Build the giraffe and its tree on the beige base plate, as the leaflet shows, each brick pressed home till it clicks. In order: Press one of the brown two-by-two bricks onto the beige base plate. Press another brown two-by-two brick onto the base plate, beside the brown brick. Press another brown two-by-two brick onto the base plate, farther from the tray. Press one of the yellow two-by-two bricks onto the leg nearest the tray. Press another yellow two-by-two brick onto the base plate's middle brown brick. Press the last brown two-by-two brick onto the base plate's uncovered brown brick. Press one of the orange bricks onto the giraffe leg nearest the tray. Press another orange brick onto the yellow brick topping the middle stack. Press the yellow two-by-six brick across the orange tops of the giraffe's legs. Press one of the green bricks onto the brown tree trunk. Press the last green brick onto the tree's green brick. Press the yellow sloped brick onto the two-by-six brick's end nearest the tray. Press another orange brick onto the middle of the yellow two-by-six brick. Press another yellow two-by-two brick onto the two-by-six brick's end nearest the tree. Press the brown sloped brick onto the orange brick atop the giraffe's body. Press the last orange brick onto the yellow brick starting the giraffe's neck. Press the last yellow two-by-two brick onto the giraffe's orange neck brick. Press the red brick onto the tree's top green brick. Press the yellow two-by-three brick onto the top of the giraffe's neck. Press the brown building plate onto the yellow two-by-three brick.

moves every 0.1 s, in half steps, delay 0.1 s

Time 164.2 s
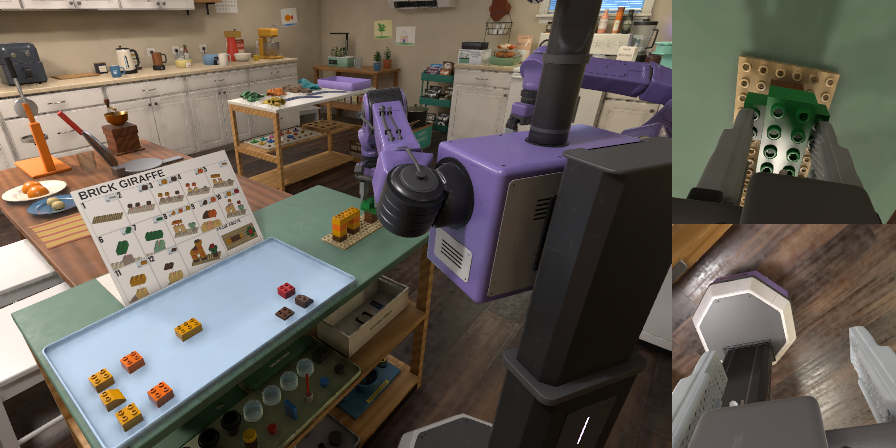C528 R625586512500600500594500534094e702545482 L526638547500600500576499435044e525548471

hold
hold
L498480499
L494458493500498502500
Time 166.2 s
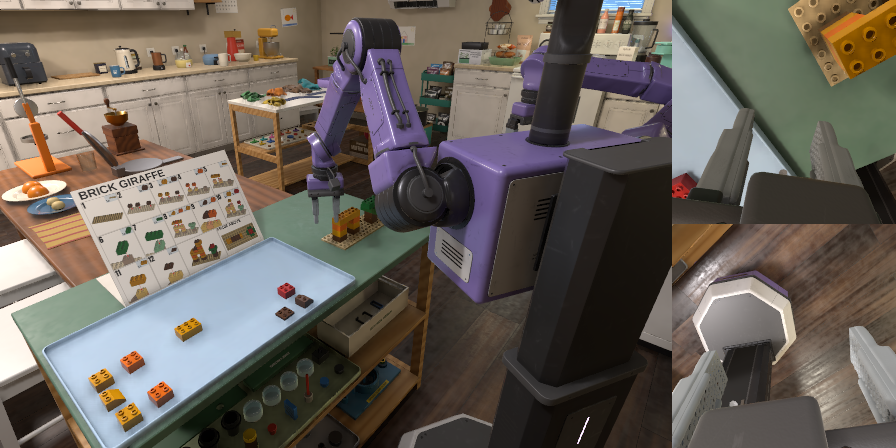C528 R625586512500600500594500534094e702545482 L489629498500600500599500515044e515514446

L431510408498454500500
L433510408500454500500
L434510410500452500500
L434508410500452500500
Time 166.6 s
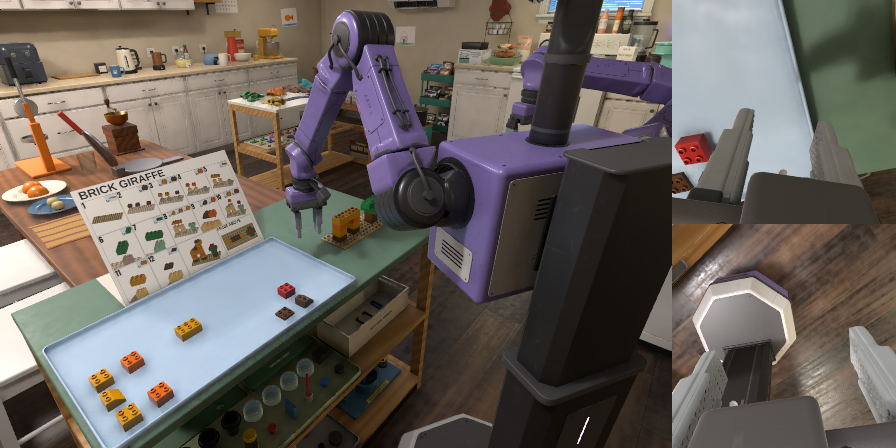C528 R625586512500600500594500534094e702545482 L478631482500600500591500542044e510511440

L432508410498452500500
L432508410498454500500
L433510408498454500500
L433510408498454500500
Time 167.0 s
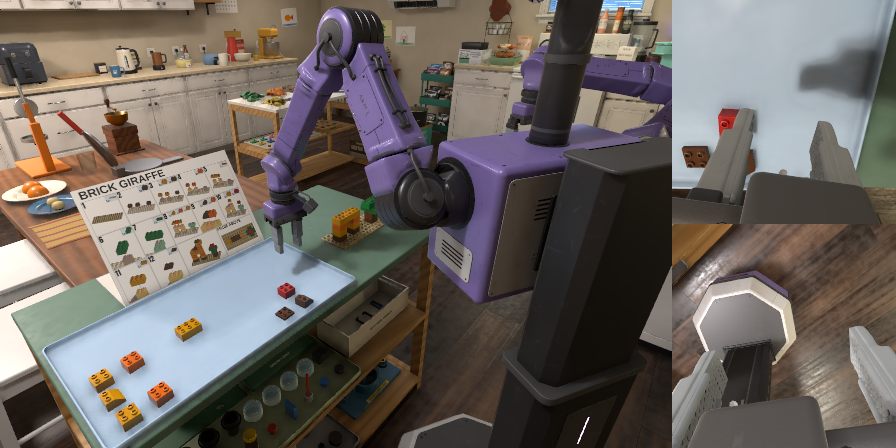C528 R625586512500600500594500534094e702545482 L466632467500600500575500566044e505510435

L433510408500452500500
L432510410500452500500e466506482
L432508410500452502500e465508482
L432508410499452502500e465512482
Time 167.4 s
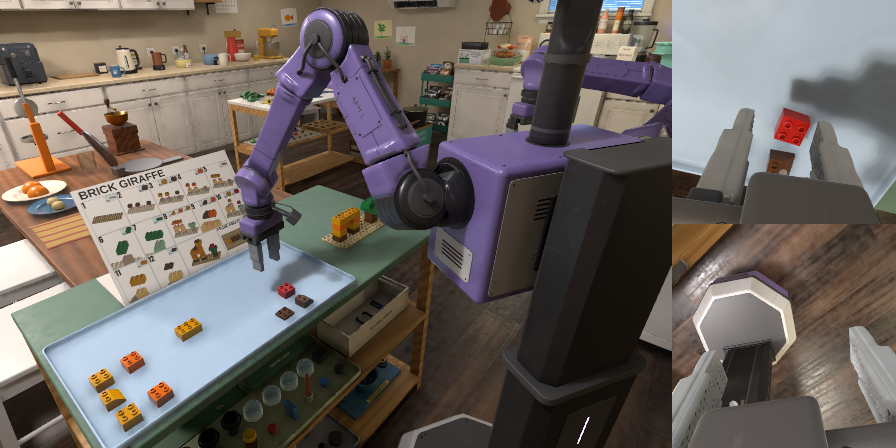C528 R625586512500600500594500534094e702545482 L455634451501600501553499585044e498511430

L434508410499452502500
L434510410498452500500
L433510408498454500500
L431510408500454500500
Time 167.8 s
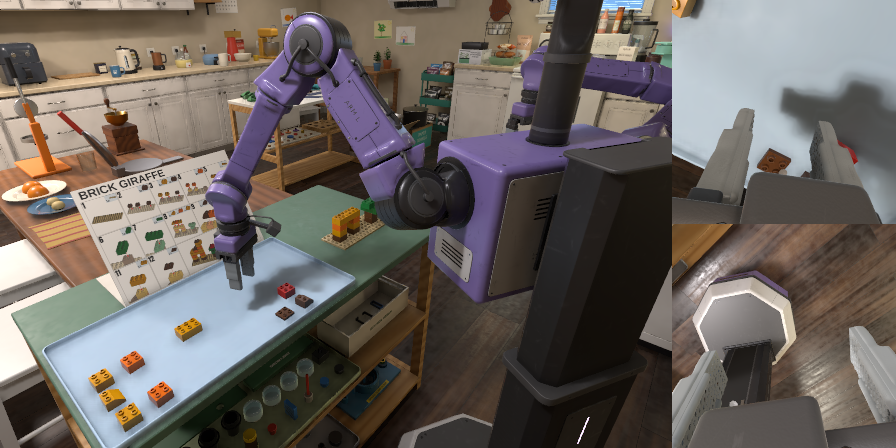C528 R625586512500600500594500534094e702545482 L443636435500600500527500596044e492513426

L431508408500454500500
L431508408500452500500
L434508410498452500500
L434510410499452502500
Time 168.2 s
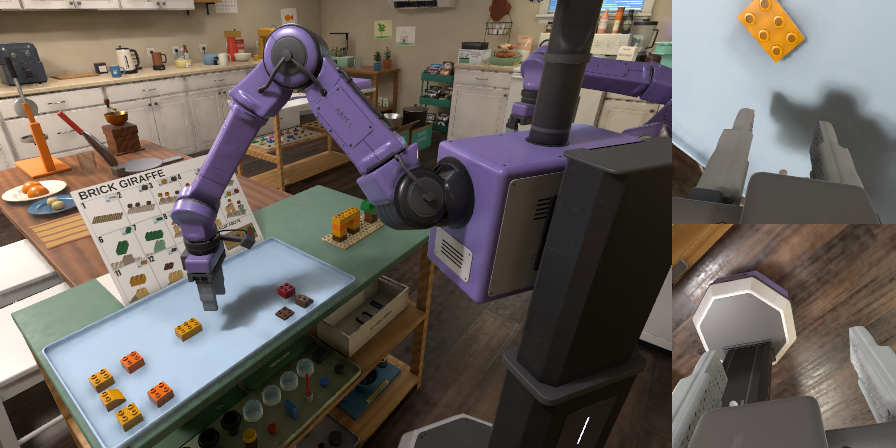C528 R625586512500600500594500534094e702545482 L431637420501600501500499600044e484517420

L434510410499454502500
L431510408499454502500
L431508408500454500500
L431508408500452500500
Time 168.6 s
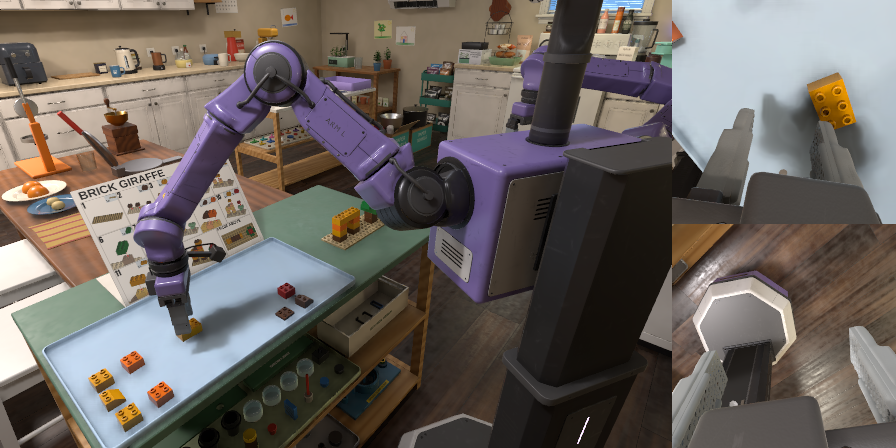C528 R625586512500600500594500534094e702545482 L420639404500600500472500596044e476523415

L434510410500452500500
L434510410499452502500
L434510410499454502500
L434508411499456502500
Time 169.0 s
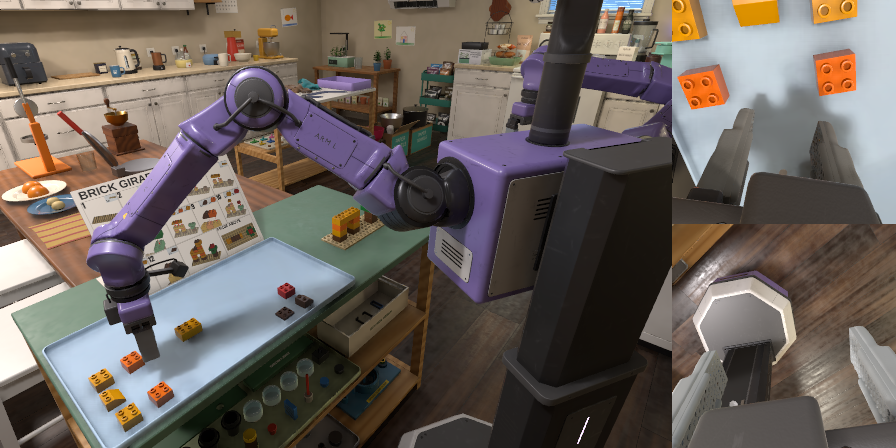C528 R625586512500600500594500534094e702545482 L408641388501600500446500584044e468532409

L444508425500466500500
L457506443500478500500
L475504467
L490500484499496502500
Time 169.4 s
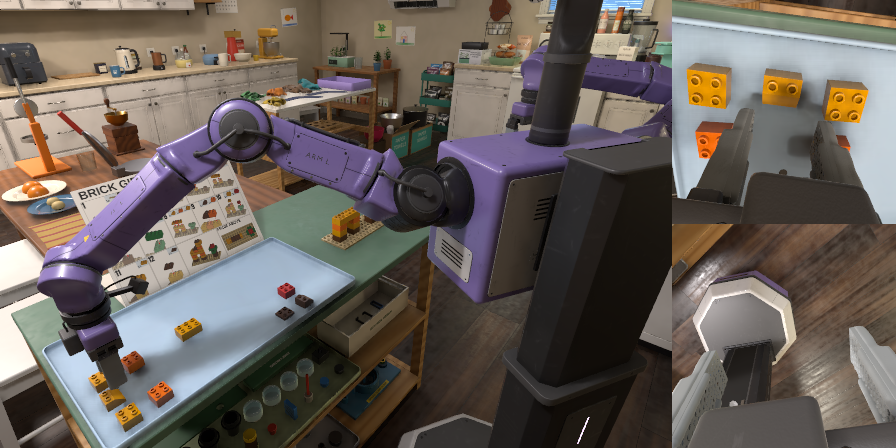C528 R625586512500600500594500534094e702545482 L398642375501600500429500570044e463541402

hold
hold
hold
L500512500500498500497
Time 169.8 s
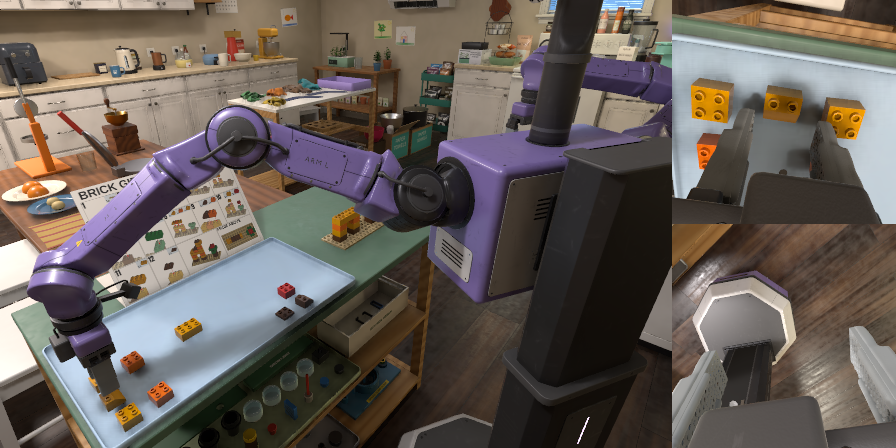C528 R625586512500600500594500534094e702544482 L397642373500600500427500569044e462543400

L502526500500498500496
L504544499500496500497
L504552499
L502552500
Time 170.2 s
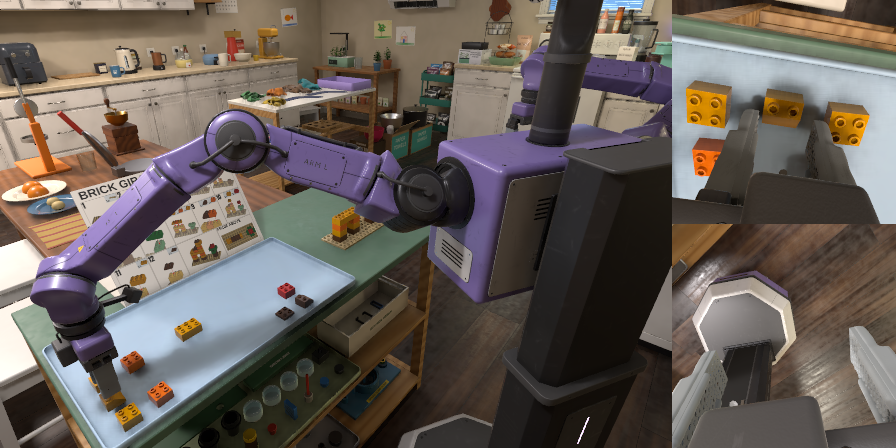C528 R625586512500600500594500534094e702544482 L397646373500600500427500568038e462545400

L500542500
L500524500
hold
hold
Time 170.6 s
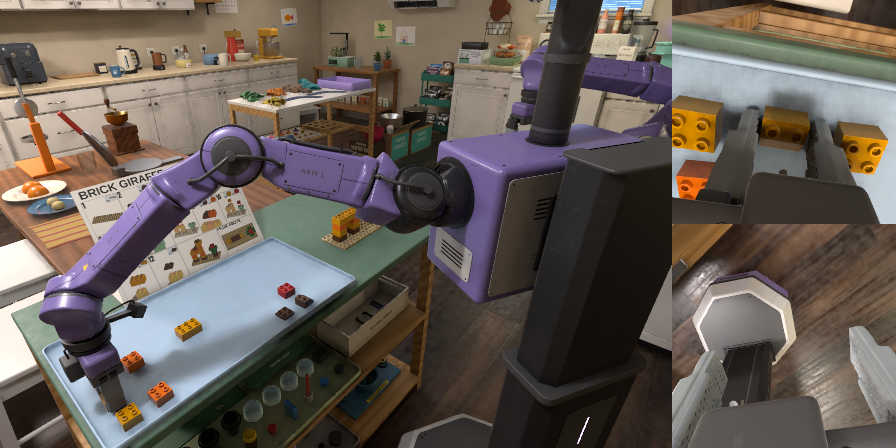C528 R625586512500600500594500534094e702544482 L397653373500600500426500567038e460549399

L500500500500500500497
L500500500
L500500500500500500497
hold
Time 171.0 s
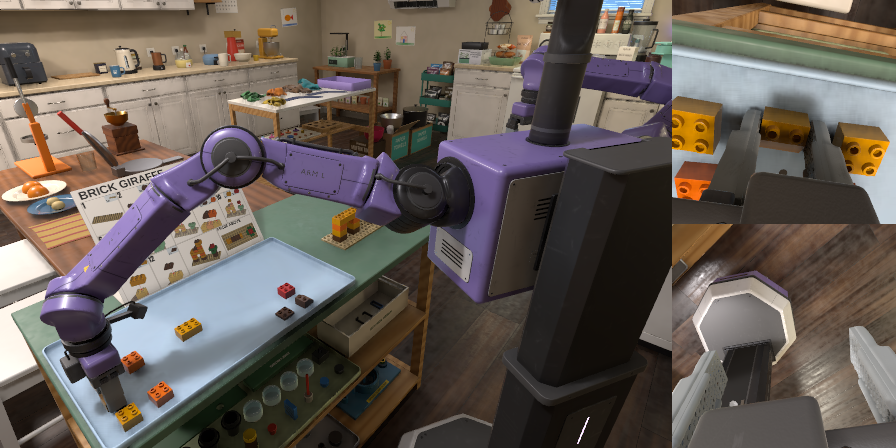C528 R625586512500600500594500534094e702544482 L397654373500600500426500567035e460549399

L500498500500500500497
hold
L500500500
hold
hold
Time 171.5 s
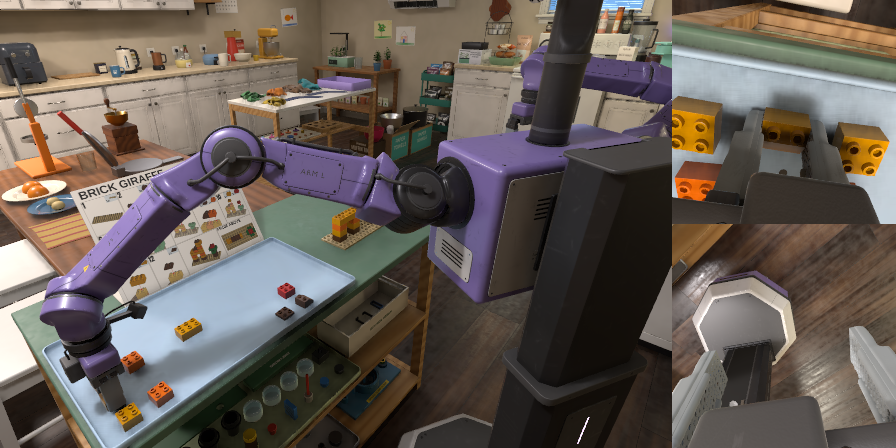C528 R625586512500600500594500534094e702544482 L397653373500600500426500567031e460549399

L500478500500500500490
L503456503500502500490
L510432516500512500490
L525428533500522500500
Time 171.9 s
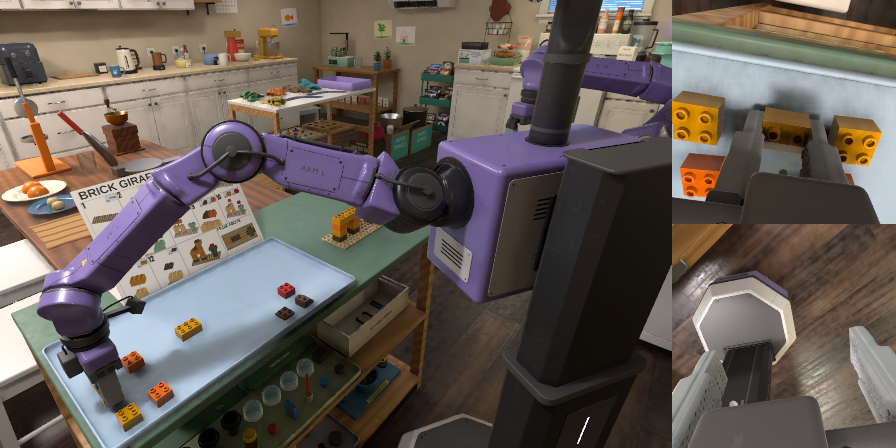C528 R625586512500600500594500534094e702544482 L397649373500600500426500568030e461547399

L538442552500534500500
L547462564500542498500
L554482573500548498500
L555488577501548498500
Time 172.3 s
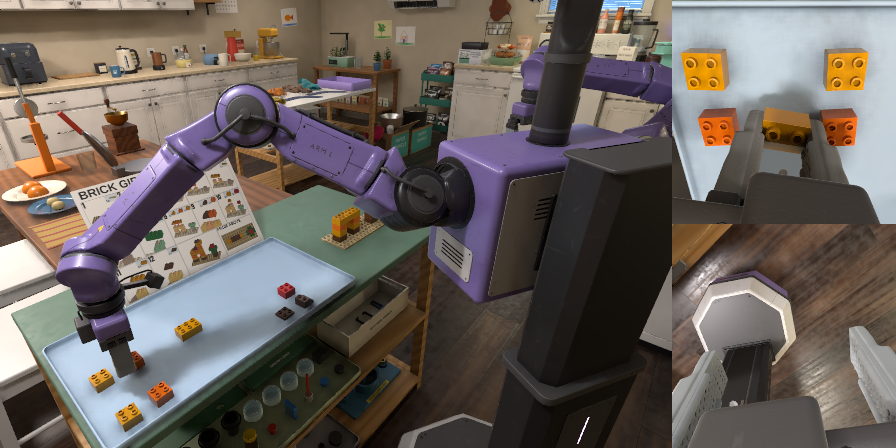C528 R625586512500600500594500534094e702544482 L403640382499600500441500581030e466536405

L557492576501548498500
L557490576500548498500
L555492577500548500500
L555492577500548500500
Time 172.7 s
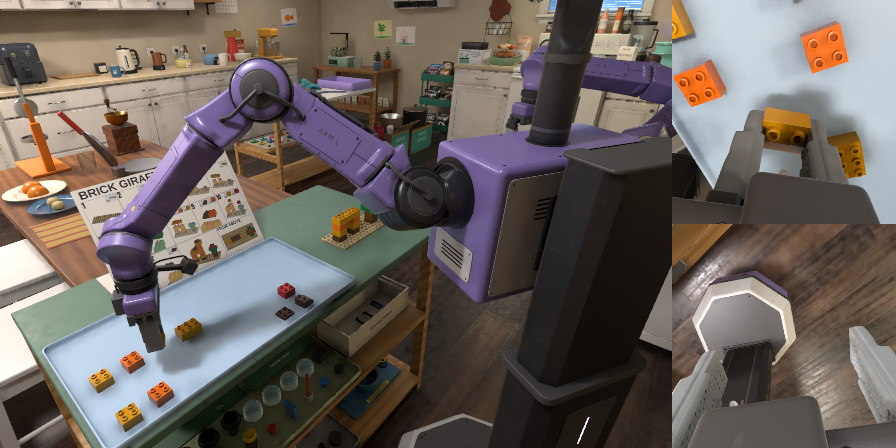C528 R625586512500600500594500534094e702544482 L413638395500600500467500594030e472527410

L555492577502548500500
L555490577501548498500
L555490577500548498500
L554490575500548498500
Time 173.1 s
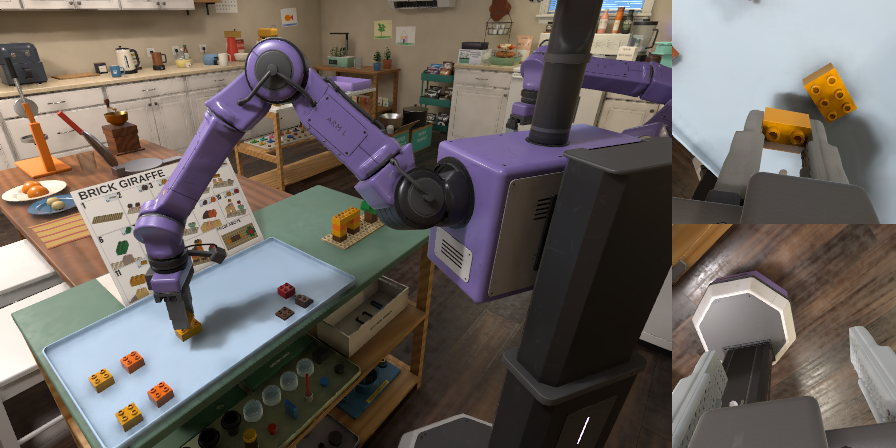C528 R625586512500600500594500534094e702544482 L422637408500600500495500600030e478521415

L555492577500548500500
L557492576502548500500
L557492576500548500500
L554490575500548500500e535480526
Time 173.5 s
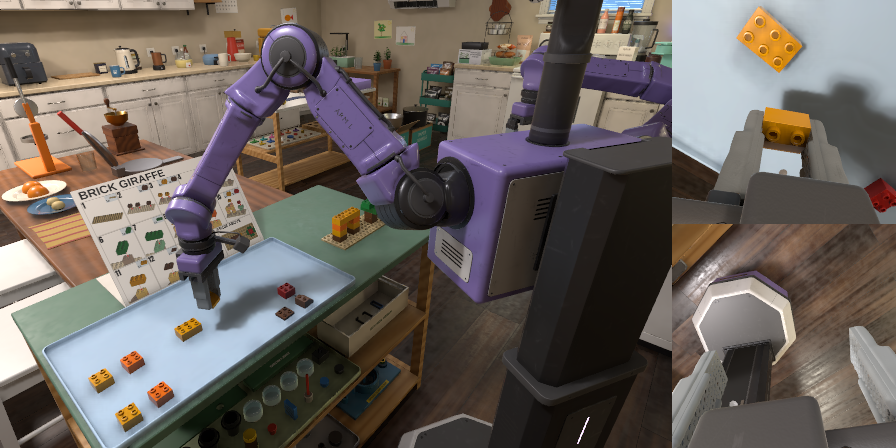C528 R625586512500600500594500534094e702544482 L432636421500600500524500597030e484516419

L554490575500548498500
L554490575501548498500
L555492577502548500500
L555492577502548500500
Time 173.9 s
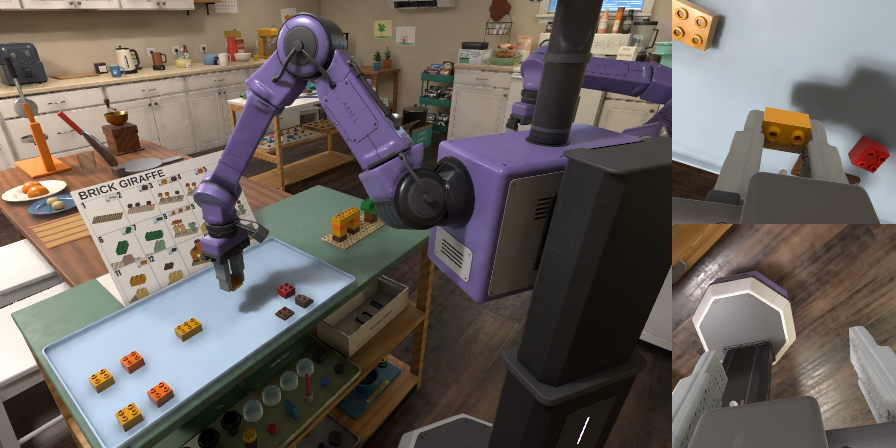C528 R625586512500600500594500534094e702544482 L441634434500600500551500586030e490513423

L555490577500548500500
L555490577500548500500
L555490577500548500500
L554492575500546498500
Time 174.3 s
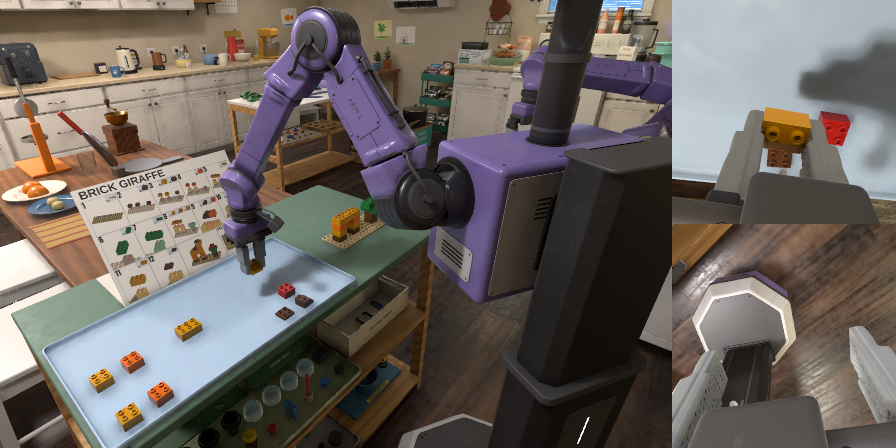C528 R625586512500600500594500534094e702544482 L450632447499600500573501568030e496510426

L554492575500546498500
L554492575500548498500
L555490577502548500500
L555490577502548500500
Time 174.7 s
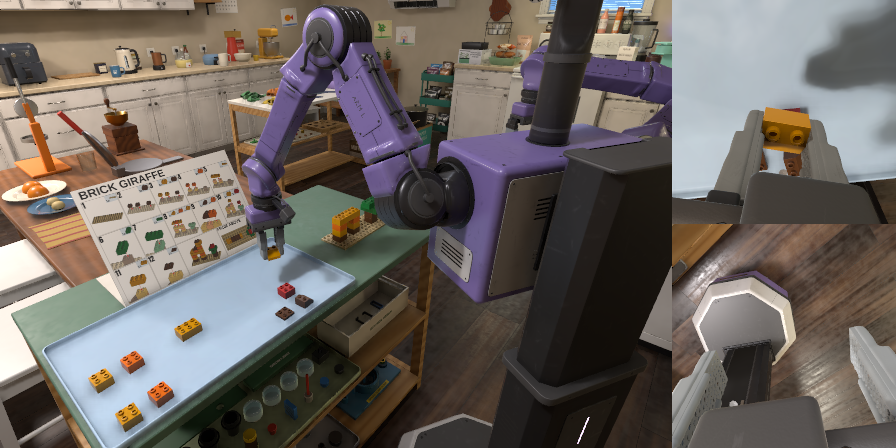C528 R625586512500600500594500534094e702544482 L460631460500600499589500545030e500509430

L555490577502548500500
L554492575500548500500
L555492577500548500500
L555492577500548500500
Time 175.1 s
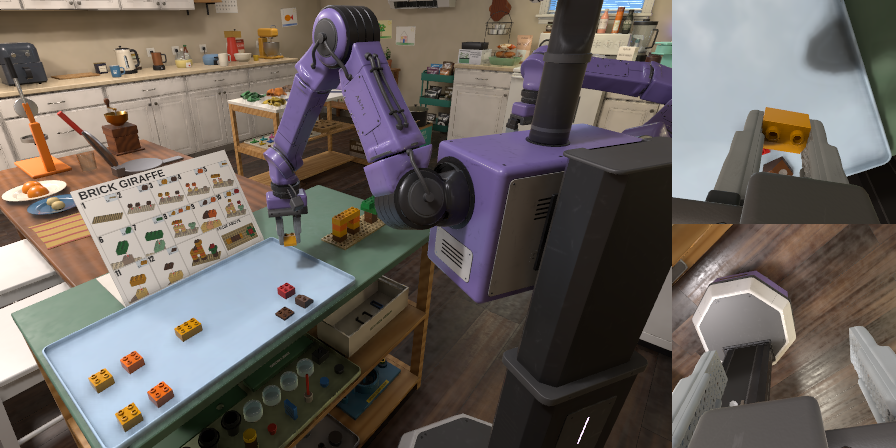C528 R625586512500600500594500534094e702544482 L469629474500600500598501518030e504509433

L555490577502548500500
L554490575501548498500
L554490575501548498500
L554492575500548500500
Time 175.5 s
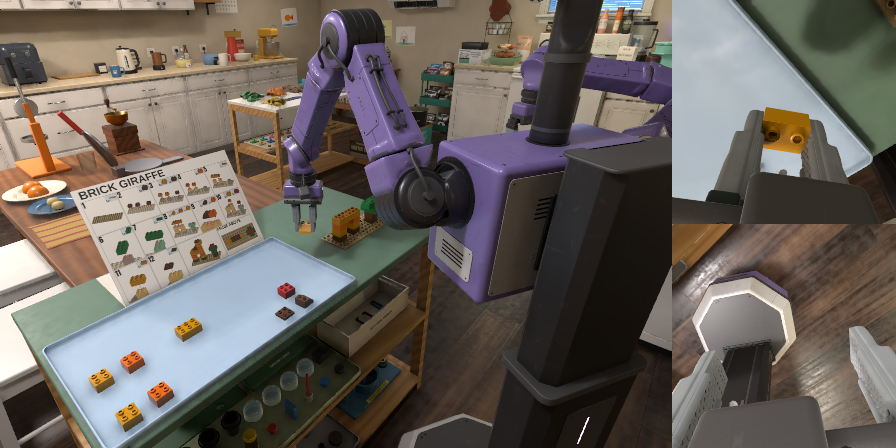C528 R625586512500600500594500534094e702544482 L479628487500600500599500489030e506511437

L555492577500548500500
L555492577500548500500
L555490577502548500500
L554490575502548500500
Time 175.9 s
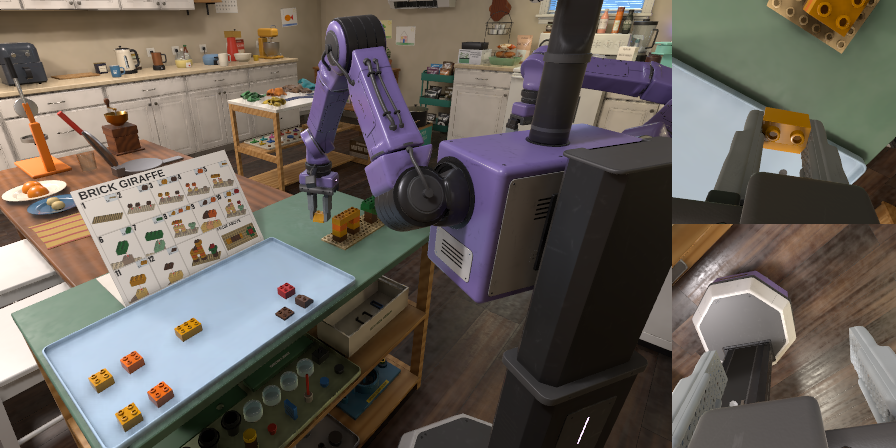C528 R625586512500600500594500534094e702544482 L488626500500600499592500461030e508513442

L554492575502546500500
L552496574500542500500
L542508561500528500500
L532516544
